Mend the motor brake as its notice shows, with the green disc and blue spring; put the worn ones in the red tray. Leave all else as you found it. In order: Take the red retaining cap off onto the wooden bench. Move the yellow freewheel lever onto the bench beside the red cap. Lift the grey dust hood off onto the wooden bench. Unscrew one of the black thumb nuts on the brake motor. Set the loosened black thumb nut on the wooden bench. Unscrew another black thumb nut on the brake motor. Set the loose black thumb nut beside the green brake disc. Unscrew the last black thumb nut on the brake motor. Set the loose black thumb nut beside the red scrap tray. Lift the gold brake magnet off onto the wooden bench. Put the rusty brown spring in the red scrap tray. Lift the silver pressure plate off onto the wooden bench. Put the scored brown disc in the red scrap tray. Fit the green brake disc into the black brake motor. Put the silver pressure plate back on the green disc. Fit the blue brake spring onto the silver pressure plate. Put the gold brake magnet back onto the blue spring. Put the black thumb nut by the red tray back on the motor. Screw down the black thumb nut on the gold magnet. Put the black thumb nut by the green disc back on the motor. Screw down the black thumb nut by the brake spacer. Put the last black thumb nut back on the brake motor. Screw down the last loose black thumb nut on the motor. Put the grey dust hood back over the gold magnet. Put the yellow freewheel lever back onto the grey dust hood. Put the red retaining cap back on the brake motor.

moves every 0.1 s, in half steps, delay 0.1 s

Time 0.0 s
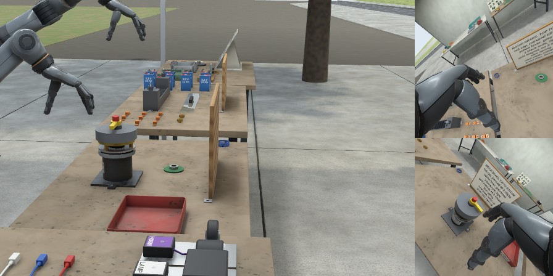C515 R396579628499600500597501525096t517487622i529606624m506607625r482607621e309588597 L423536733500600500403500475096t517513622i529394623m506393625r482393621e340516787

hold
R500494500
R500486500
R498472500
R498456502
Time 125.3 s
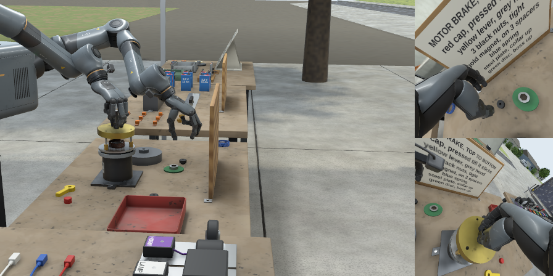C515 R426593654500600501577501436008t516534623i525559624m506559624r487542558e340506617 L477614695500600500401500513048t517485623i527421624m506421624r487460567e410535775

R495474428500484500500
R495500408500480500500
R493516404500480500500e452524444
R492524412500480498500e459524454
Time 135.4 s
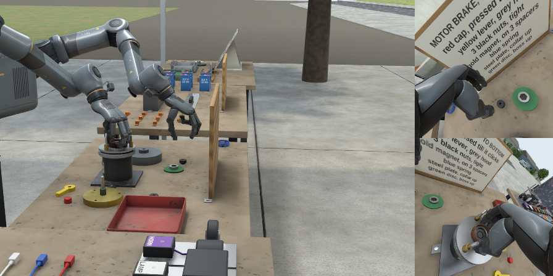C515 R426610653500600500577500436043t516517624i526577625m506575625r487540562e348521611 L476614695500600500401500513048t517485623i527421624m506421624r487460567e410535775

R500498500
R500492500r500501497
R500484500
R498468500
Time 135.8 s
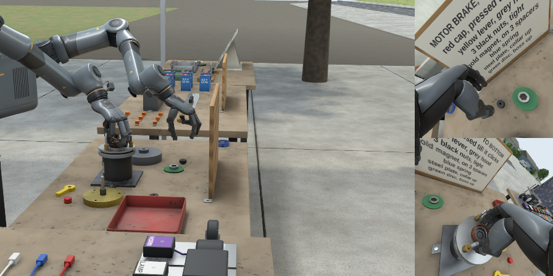C515 R426610653500600500577500436043t516516624i526577625m506575625r487541559e348520611 L476614695500600500401500513048t517485623i527421624m506421624r487460567e410535775

R498452500r500501499e482474502
R500440500e478470502
R502434498e476472498
R506446477
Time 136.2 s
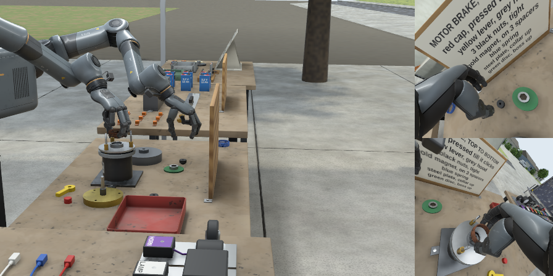C515 R426600653500600500577500436043t516516624i526577625m506575625r487542557e344516611 L476614695500600500401500513048t517485623i527421624m506421624r487460567e410535774

R512468453
R519498428
R526518411
R527526407e485520471
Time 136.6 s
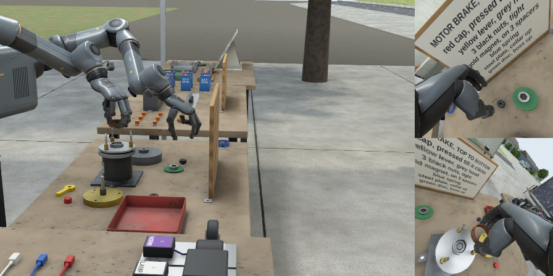C515 R428593644500600500577500436043t516516624i526577625m506575625r487542557e339515607 L476614695500600500401500513048t517485623i527421624m506421624r487460567e410535775

R525528407e488520475
R525526407e490524477
R525524407e494526478
R525526405e498526482
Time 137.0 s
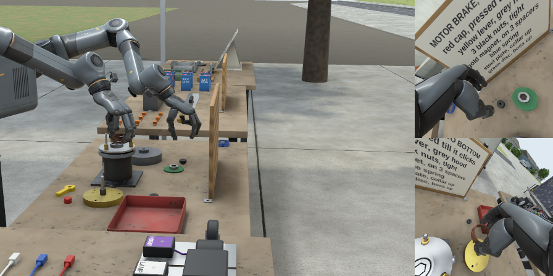C515 R434599623500600500577500436043t516516624i526577625m506575625r487542557e336520601 L476614695500600500401500513048t517485623i527421624m506421624r487460567e410535775

R527526407
R525526407
R525524407
R525524407
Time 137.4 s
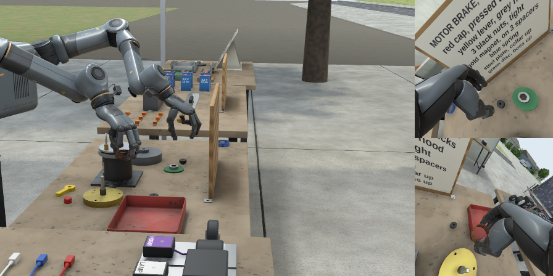C515 R440605602500600500577501436043t516516624i526577625m506575625r487542557e336526598 L476614695500600500401500513048t517485623i527421624m506421624r487460567e410535775

R525524407e516528498
R525526407e522528504
R527526409e526540503
R527526407e529550505
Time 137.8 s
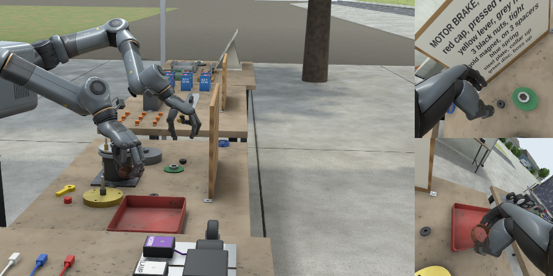C515 R446611582500600501577501436043t516516624i526577625m506575625r487542557e340533597 L476614695500600500401500513048t517485623i527421624m506421624r487460567e410535775

R525526409e531554511
R521530426
R517534446
R509530471
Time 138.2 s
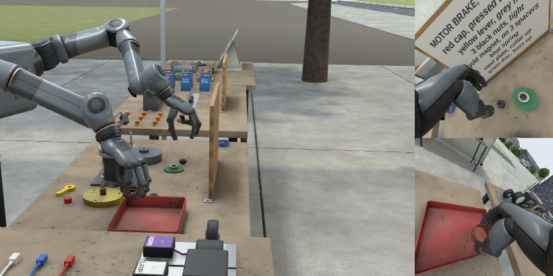C515 R451617562500600501577501436043t516516624i526577625m506575625r487542557e347545599 L476614695500600500401500513048t517485623i527421624m506421624r487460567e410535775

R503524492
R500512500
Rt503517497r500501499
hold
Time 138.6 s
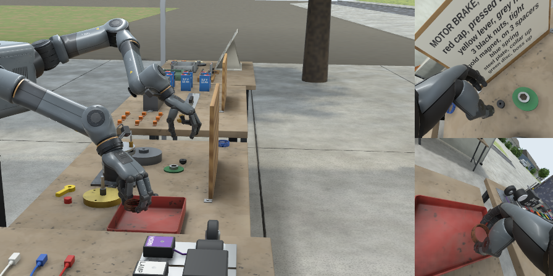C515 R452622559500600501577500436043t516516624i526577625m506575625r487542557e349551601 L476614695500600500401500513048t517485623i527421624m506421624r487460567e410535775

hold
hold
R500508504496500496500
R501522508493500493500
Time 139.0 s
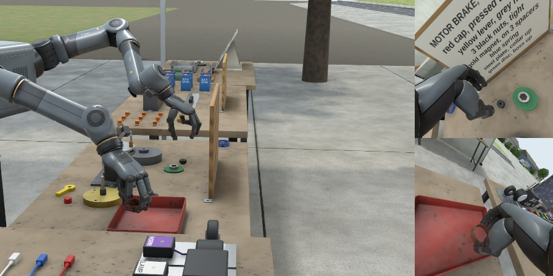C515 R452622559500600500577500436043t518516624i526577625m506575625r486543556e349551601 L476614695500600500401500513048t517485623i527421624m506421624r487460567e410535774

R499540506495500494500
R498552502498500496500e504520504
R500550502500500498500
R500542500t500517497i499490498
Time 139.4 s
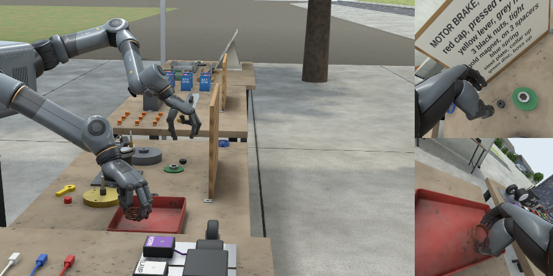C515 R453630560504600497577495436043t518516624i526577625m506575625r486543556e349553600 L476614695500600500401500513048t517485623i527421624m506421624r487460567e410535774

R498528500
R498518500
hold
hold
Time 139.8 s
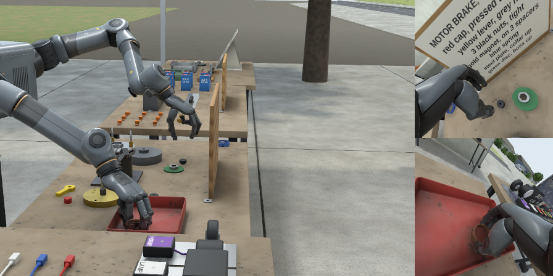C515 R453637560504600497577495436043t517516624i526577624m506575625r486543556e350557601 L476614695500600500401500513048t517485623i527421624m506421624r487460567e410535774

hold
R500502500t501513498i500493499m500494498
R500500500t501504500i500498500m500498500
R500498500t500499500i500501500m500501500
Rt500499500i500501500m500501500
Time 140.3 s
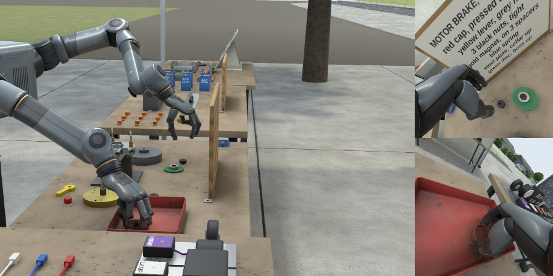C515 R452637560504600497577495436044t516515624i526577625m506575625r486543556e350557601 L476614695500600500401500513048t517485623i527421624m506421624r487460567e410535774

R500498500t500498500i500502500m500502500
R500496500t500498500i500502500m500502500
R500494500t500495500i501506500m500507500r500499502
R500494500t500494500m500508500r500499505
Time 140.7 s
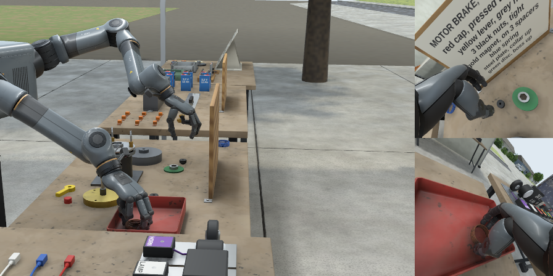C515 R452636560504600497577495436049t516513624i527580625m506578625r486543556e350557601 L476614695500600500401500513048t517485623i527421624m506421624r487460567e410535774

R500496500t500496500r500499505
Rr500499505
Rr500499505
Rr500499505
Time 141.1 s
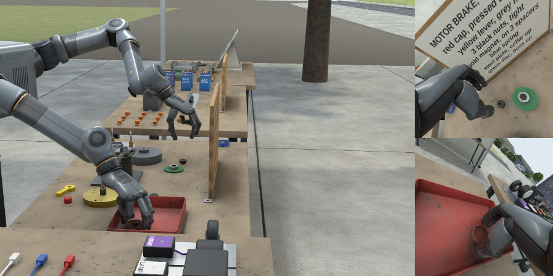C515 R453636560504600497577495436060t516508624i527584625m506585625r487541562e350556601 L476614695500600500401500513048t517485623i527421624m506421624r487460567e410535774

R500496500 L498500500500502500500
R500478500 L491496493500508500500
R500456502t501503500i500497500m500497500 L483490486500514500500
R498442500500500502500t501508500i499495500m500495500 L469480475500522500500
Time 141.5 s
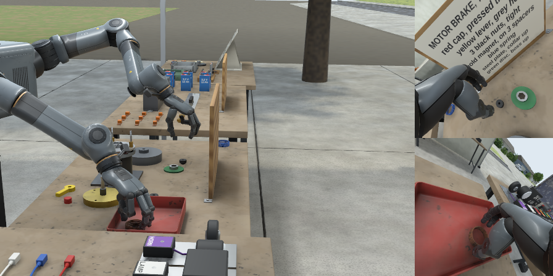C515 R453632560504600497577495436060t516508624i527584625m506585625r487541566e349555601 L475614694500600500401500517048t517485623i527421624m506421624r487460567e410535775

R498436500502500504500t500510500m500495500e496464498 L459476468500532500500
R500436500504500504500t500504500i500495500m500495500e500466502 L454476464500536500500
R502442500503500506500t500503500i500495500m500495500 L456476464498536500500
R500460500503500506500i500499500m500498500 L456476464498534500500
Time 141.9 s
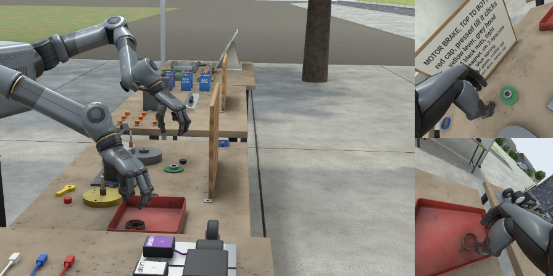C515 R453619560502600499577498436046t517516624i526579625m506579625r487541566e348547600 L466609687500600500408500540048t517485623i527421624m506421624r487460567e408533777

R500478502t501507499i500497500m500497499r500500499 L456476464500534500500
R500488500t500499500i500499500m500499500r500500501 L456476462500536500500e494482499
Rt500505499i500496500m500496499r500500499 L456476462500536500500
Rt500499500i500499500m500499500r500500501 L454476464500536500500
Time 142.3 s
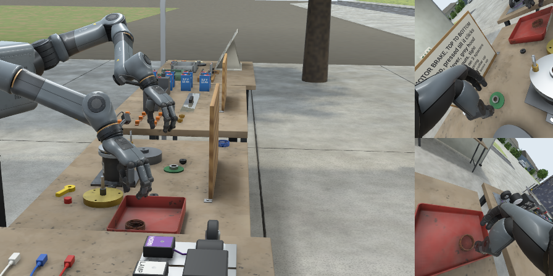C515 R453614560500600500577500436040t517519623i526576625m506576624r487541566e348545600 L456603679501600500422500563048t517485623i527421624m506421624r487460567e407530777

L454476464500536500500
L456476464500534502500
L456476464500534502500
L456476464500536500500
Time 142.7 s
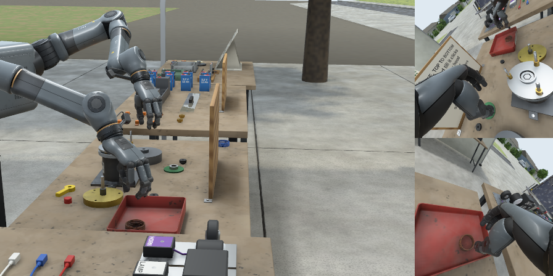C515 R453614560500600500577500436039t517519623i526575625m506575624r487541567e348545600 L448599672500600500440500580048t517485623i527421624m506421624r487460567e407527776

L454476464500536500500
L456476464500536500500e500486480
L456476464500536500500
L456476464500534500500
